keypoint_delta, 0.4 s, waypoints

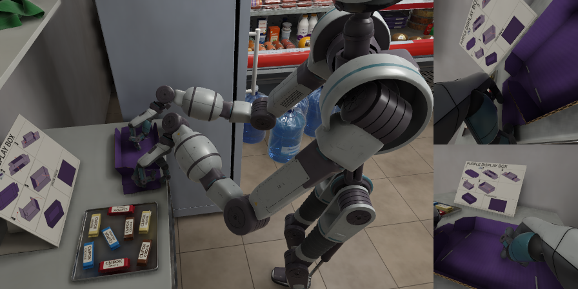R -339 931 1094, -1 89 -46, -97 -13 -22, 0, tips 50 100 104, 29 68 154, 8 43 95. L -253 937 867, 9 91 -40, 88 12 46, 32, tips 24 -22 137, 24 -94 138, 8 -54 93. Base. Camera 948, 0 65 76, 100 1 0

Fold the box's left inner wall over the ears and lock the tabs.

R498518498506501503506502503t498501499i504514503m500500500 L523476514441501479452480488t500500499i500500500m500500499 B500500500
